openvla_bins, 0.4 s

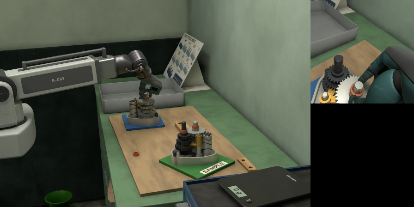R -36 -34 1895, -23 80 56, 81 -16 57, 8, tips 16 26 123, 15 65 123, 7 33 78, -9 29 70, -18 31 62. Base. Camera 695, -4 -95 -31

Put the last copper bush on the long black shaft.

128 126 128 128 128 128 28 128 129 127 128 129 128 128 129 131 128 128 132 128 128 131 128 128 128
